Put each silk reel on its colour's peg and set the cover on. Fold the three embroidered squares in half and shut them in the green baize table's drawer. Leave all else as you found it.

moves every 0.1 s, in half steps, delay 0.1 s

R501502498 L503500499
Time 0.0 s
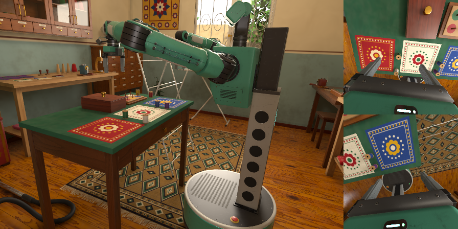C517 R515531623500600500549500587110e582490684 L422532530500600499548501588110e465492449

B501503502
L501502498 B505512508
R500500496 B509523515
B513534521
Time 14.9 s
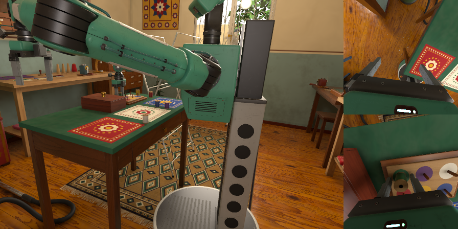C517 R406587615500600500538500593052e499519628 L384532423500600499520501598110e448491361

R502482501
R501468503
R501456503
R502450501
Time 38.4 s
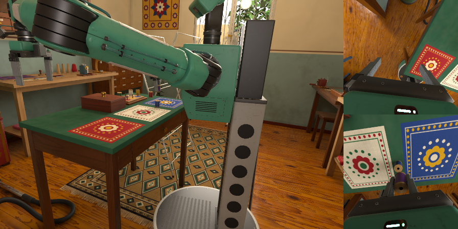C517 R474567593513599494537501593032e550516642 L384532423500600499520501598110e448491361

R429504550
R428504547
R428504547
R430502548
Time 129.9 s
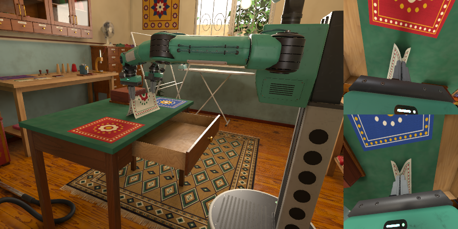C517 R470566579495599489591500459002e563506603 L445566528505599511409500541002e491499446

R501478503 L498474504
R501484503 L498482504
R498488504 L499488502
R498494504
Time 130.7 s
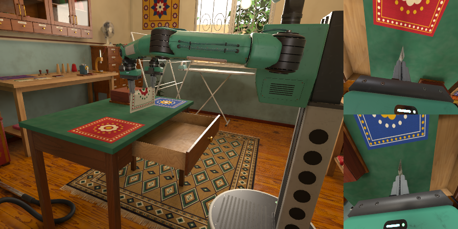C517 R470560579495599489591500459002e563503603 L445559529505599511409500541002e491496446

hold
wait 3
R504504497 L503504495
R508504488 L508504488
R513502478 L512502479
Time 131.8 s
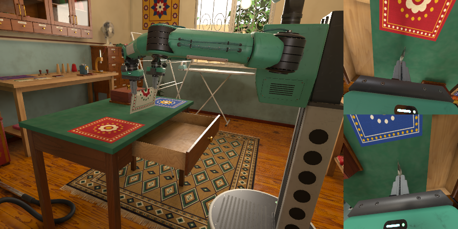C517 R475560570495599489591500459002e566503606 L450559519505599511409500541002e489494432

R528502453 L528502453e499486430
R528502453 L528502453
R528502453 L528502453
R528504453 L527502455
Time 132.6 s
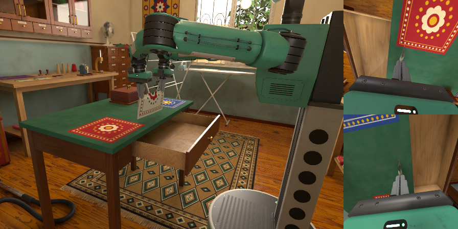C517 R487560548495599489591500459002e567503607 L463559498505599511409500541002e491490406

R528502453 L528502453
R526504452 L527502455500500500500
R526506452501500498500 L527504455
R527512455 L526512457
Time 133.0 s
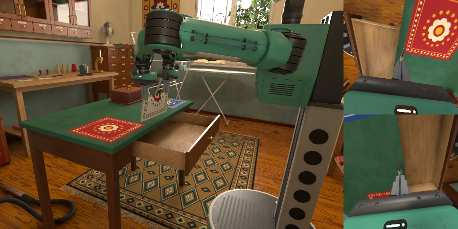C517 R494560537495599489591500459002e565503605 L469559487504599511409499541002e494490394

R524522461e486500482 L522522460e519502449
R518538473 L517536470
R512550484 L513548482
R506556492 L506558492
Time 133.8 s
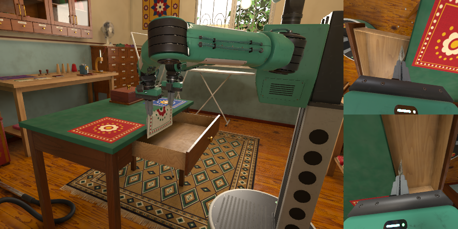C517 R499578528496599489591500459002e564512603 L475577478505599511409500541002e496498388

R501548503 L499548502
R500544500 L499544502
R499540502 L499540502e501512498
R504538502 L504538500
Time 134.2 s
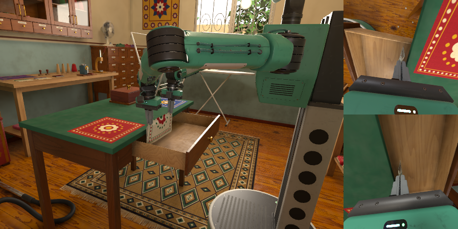C517 R499589528495599489591500459002e564517601 L475588477505599511409500541002e495502389

R510536498 L510534498
R513530495 L513530495
R519526494 L517526493
R521520493 L522520491
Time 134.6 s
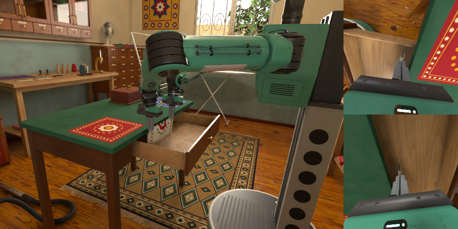C517 R502595527495599489591500459002e565521601 L477595476505599511409500541002e496505389

R525516490 L525516490
R528514489 L528514489
R528516489 L528514489
R529516490 L528514489
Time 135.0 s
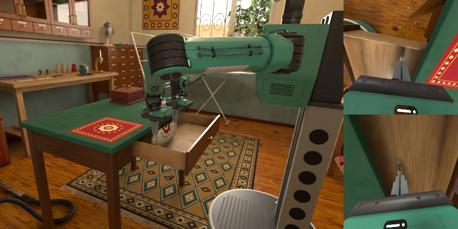C517 R508599524495599489591500459002e566523602 L483598474504599511409499541002e497506386

R529518490 L529518490
R528518489 L530518488
R530520488 L529520487
R530522488e494506490 L529522487e509502482
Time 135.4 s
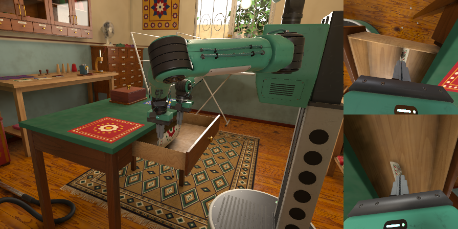C517 R514602521495599489591500459002e567525603 L490601471504599511409499541002e498508383

R528524489 L528524489
R526526488 L527526491
R525530490 L528528489
R525530490 L525530490
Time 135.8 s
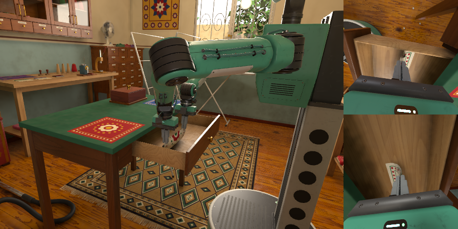C517 R521607518495599489591500459002e568528602 L497607468505599511409500541002e499510381

R524532492 L522532491
R522534491 L522534491
R520536492 L520534492
R519536494 L519534494
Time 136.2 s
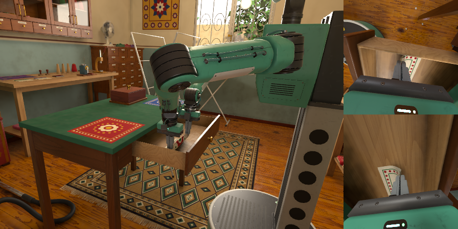C517 R526614516495599489591500459002e569532601 L502613465505599511409500541002e500514380

R515534496 L516532495
R513530497 L513530495
R511526496 L510526498
R507520499 L507522499
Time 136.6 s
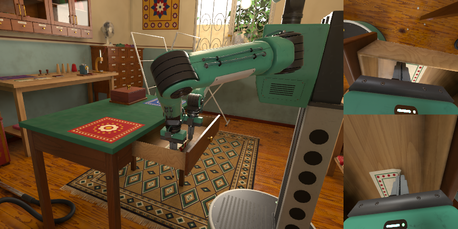C517 R529621514495599489591500459002e570536600 L505620464505599511409500541002e501517381

R504516500 L504516500
hold
hold
hold
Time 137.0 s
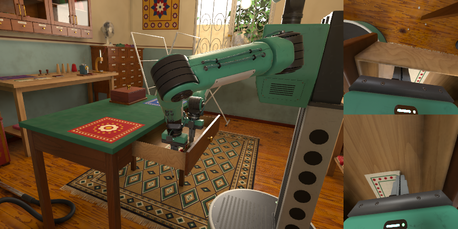C517 R530623514495599489591500459002e570537600 L506622463504599511409499541002e501518381

R498502504500500500514 L499502502500500500514
hold
hold
hold
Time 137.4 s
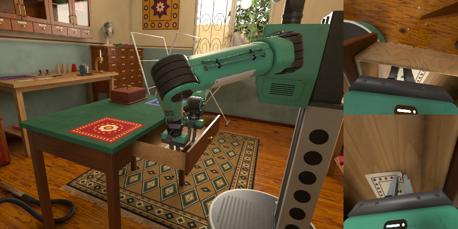C517 R530623514495599489591500459016e570537600 L506622463504599511409499541016e501518381

R499502502500500500524 L499502502498500499524
hold
L499502502500500500500
hold
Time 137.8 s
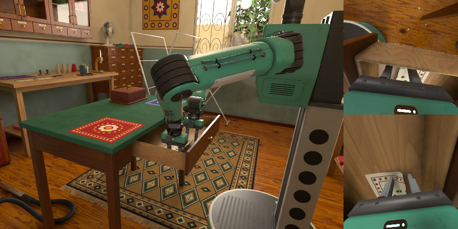C517 R530623514495599489591500459040e570537600 L506622463505599511409500541040e501518381

hold
hold
R501498503 L499496502e502490492
R501488503 L499488502
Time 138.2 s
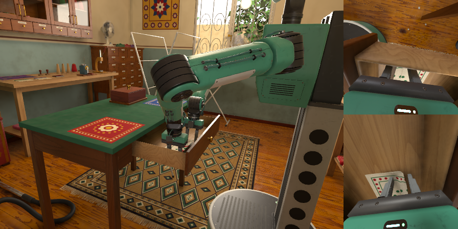C517 R530623514495599489591500459040e570537600 L506622463505599511409500541040e500518381

R499474502 L501474503
R499460502 L501458503
R499446502e486466502 L499446502
R499436502e483458503 L498436504
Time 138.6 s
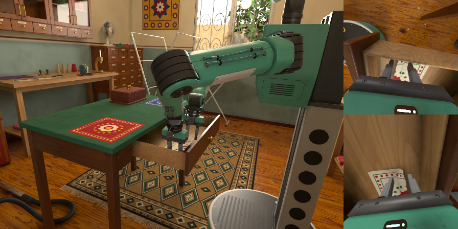C517 R530615514495599489591500459040e569532602 L506615463505599511409500541040e501513378

R499430502 L498430504
R499430502 L498428504
R496430509 L496430507e509462482
R493434519 L493434519
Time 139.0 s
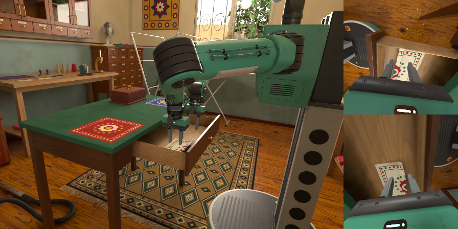C517 R530599514495599489591501459040e568523605 L506599464504599511409499541040e502505375

R487440531 L486440533
R481452544 L480450546
R475458555 L475458555
R473464560 L474464561
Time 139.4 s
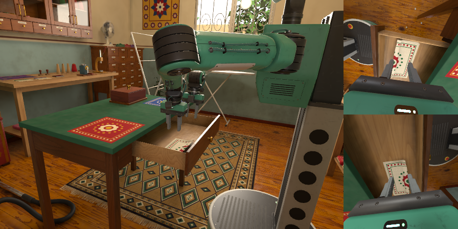C517 R527586522495599489591500459040e572515611 L502586471505599511409500541040e499500381

R474470556 L476470557
R478476549 L478476549
R481480539 L481480539
R484486532 L485484530
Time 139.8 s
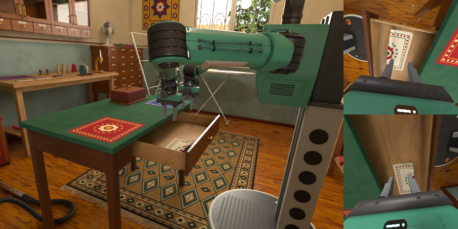C517 R522579533495599489591500459040e577511616 L497579482505599511409500541040e495498390

R491492522 L491490522
R496498512 L495498511
hold
hold
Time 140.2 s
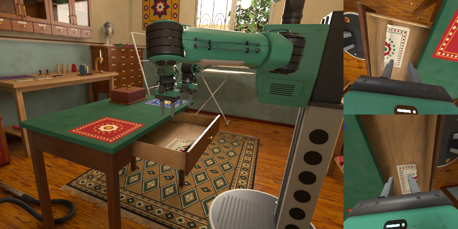C517 R520577537495599489591500459040e578510617 L496577486505599511409500541040e494498393

hold
B500497500
B500488500
B501474499
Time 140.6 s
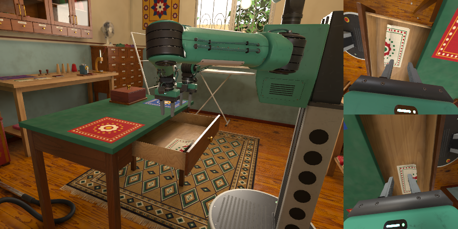C517 R520577537495599490591500459040e579510619 L496577486505599511409500541040e495498395

B502461499
B502451499
B502445498
B503441498
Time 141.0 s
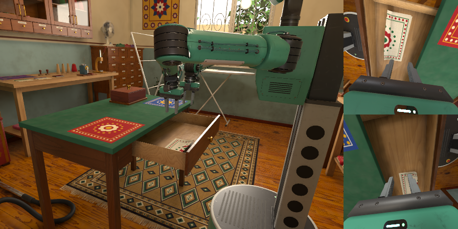C517 R528578555495599489591500458040e588510638 L503577505505599511409500541040e502498415

B503439498
B502439496
B502446498
B503455499
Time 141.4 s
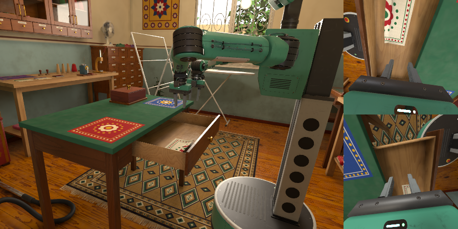C517 R539577581494599489591500458040e596511661 L514576531505599511409500542040e512498439

B502466499
B501478499
B500491500
hold
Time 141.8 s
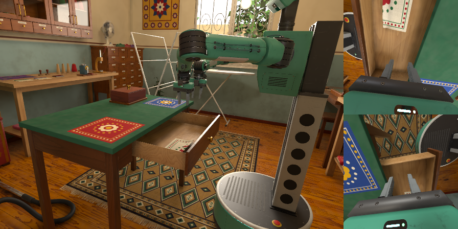C517 R544577594494599489590500457040e601511671 L519576544505599511409500542040e515498449

hold
hold
hold
hold
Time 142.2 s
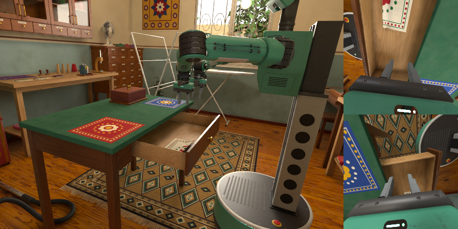C517 R543577593495599489591500458040e601511671 L518577542505599511409500542040e515498449

hold
hold
R489504513 L489504513
R480504528 L482504527
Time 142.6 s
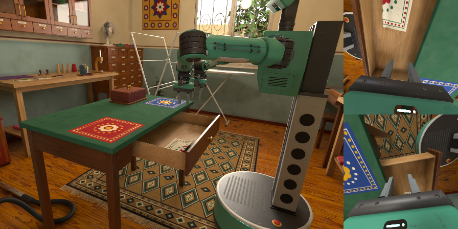C517 R543577593495599489591500458040e601511671 L518577543505599511409500542040e515498450

R470504543 L472506542
R463506553 L464506554
R456506561 L458506562
R451506567 L454506566
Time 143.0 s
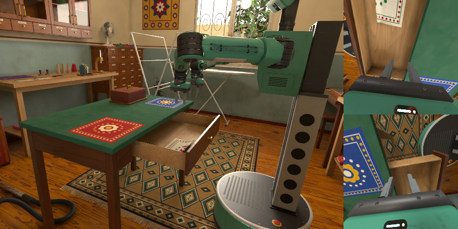C517 R536578603495599489591500458040e603511673 L511577553505599511409500542040e512500461

R449506571 L452508570
R449506571 L452508570e493498564
R450506569 L452506570
R450506569500498500500 L452506570
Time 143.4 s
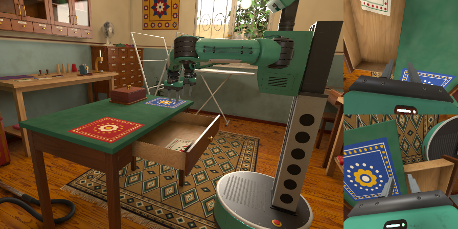C517 R525578619495599489591500458040e603511673 L501578568505599511409500542040e510502477

R450506569 L452508570500498500500
R448504568 L450508569
R448504568 L450508569
R449508571 L453508568
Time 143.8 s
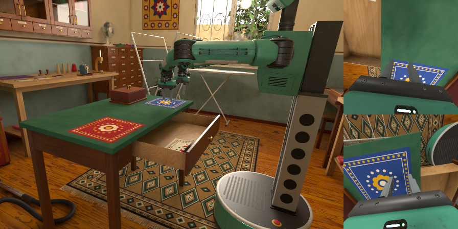C517 R515579634495599489591500458040e600512671 L491579583506599510409501542040e511505494

R450512569 L453514568
R453518564 L452520566
R463528548 L464530549
R473536531 L476536531
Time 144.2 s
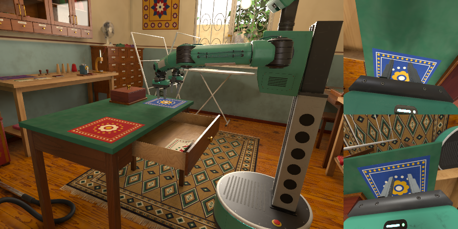C517 R505582648495599488591500458040e595514666 L481581598506599511409501542040e516511512

R484532514 L486534515
R493522505 L491524505
R497512501 L496514500
hold
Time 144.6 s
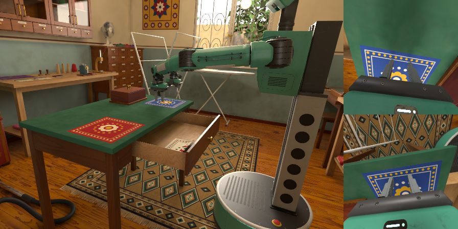C517 R503587651495599489591500458040e594517664 L479587600505599511409500542040e518514516

hold
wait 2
R496504500 L495504502
R492504498 L493506501
hold
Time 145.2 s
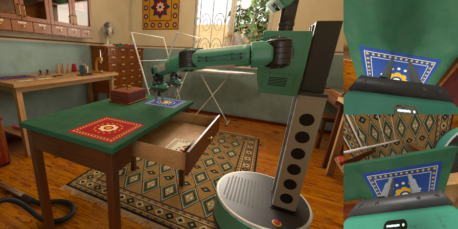C517 R502587651495599489591500458040e593517664 L479587600505599511409500542040e518514516

hold
hold
R497508501 L496508500
R498514499 L496512500
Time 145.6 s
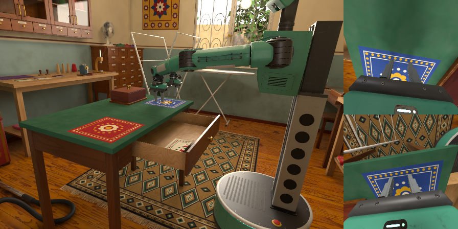C517 R502588651495599489591500458040e593517663 L479588600505599511409500542040e518514516

R498518499 L496516500
R498520499 L495518502
R499522497 L496520500
R499522497 L496520500
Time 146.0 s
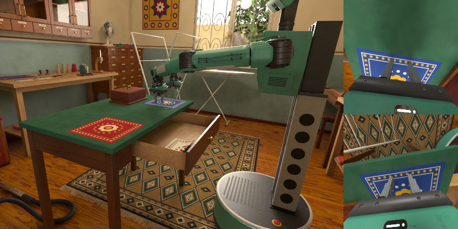C517 R503591651495599489591500458040e593519663 L479591600505599511409500542040e518516516

R498518499 L496516500
R496512500 L497512501
hold
hold
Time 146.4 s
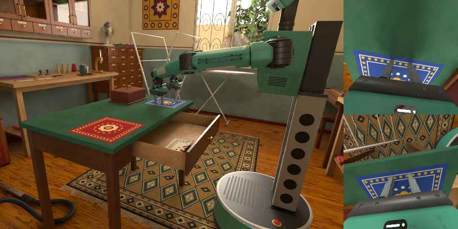C517 R503593650495599489591500458040e593520663 L479593599505599511409500542040e519517516

R497504501
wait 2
R496506500 L496506503
R496510500 L496510503
R496510500501498498500 L496512503
R497510501 L496512503
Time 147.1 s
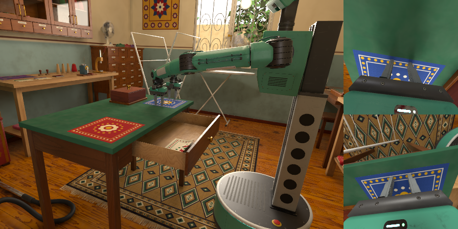C517 R503594650495599489591500459040e593520662 L479593600505599511409500542040e519518517

R497512501500500500500 L496512503
hold
hold
hold
R496512500
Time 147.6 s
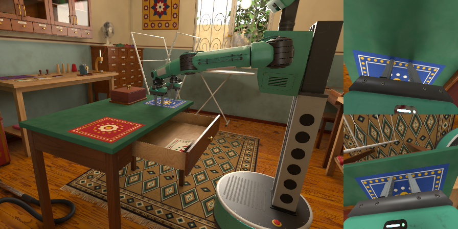C517 R503594650495599489591500459040e593521662 L479593600505599511409500542040e519518517

R496512500500500500493 L496512503500500500493
hold
hold
hold
R496512500500500500493 L495510502501500498493
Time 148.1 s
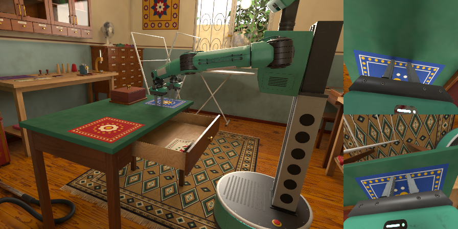C517 R503594650495599489591500459034e593521662 L479593600505599511409500542034e519518517

hold
R496510503500500500493 L495512502500500500494
hold
R495512502500500500494 L496512503500500500492
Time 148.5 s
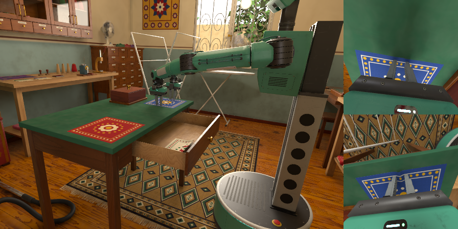C517 R503594650495599489591500459022e593521662 L479593600505599511409500542023e519518517

hold
R496512500500500500493 L495512502500500500494
hold
R497510501500500500496 L495512502500500500496
